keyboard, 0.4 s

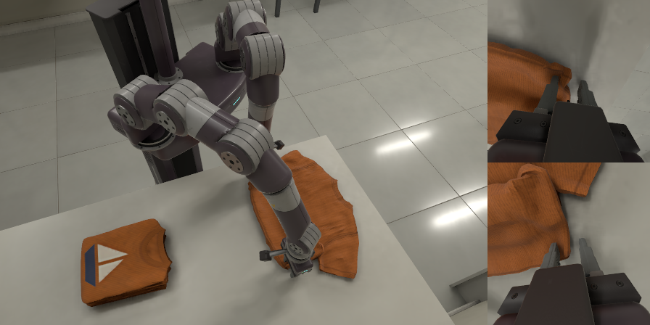R 142 912 276, 1 100 0, 34 0 -94, 37. L 42 913 581, 0 100 0, -34 0 94, 37. Base. Camera 1732, 0 82 58, 100 0 0

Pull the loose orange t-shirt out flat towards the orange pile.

R> f4 L> f3
